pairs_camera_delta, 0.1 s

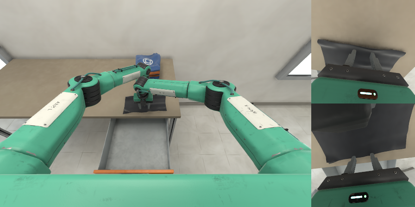R -74 23 832, -1 58 82, 100 -3 3, 45. L -75 -68 907, 0 65 76, 100 -3 3, 45. Base. Head 0 52. Camera 1518, 0 -61 -79

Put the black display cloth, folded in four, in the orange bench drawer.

R: position x=+0 y=+1 z=+1 | L: position x=+0 y=+0 z=+1 | base forward=+0 left=+0 turn_left=+0.0
